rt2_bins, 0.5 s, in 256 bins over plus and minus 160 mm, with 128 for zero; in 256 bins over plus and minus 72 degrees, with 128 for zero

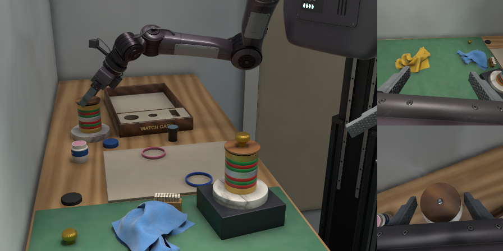R 402 -631 126, 45 -46 -77, -71 -70 0, 88. L 458 332 323, 67 -51 -54, -61 -79 -1, 110. Base. Camera 1018 642 587, -57 -73 -37, -79 62 0

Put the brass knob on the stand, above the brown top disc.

0 128 165 144 128 127 137 144 128 128 128 128 128 128 0 128 128 128
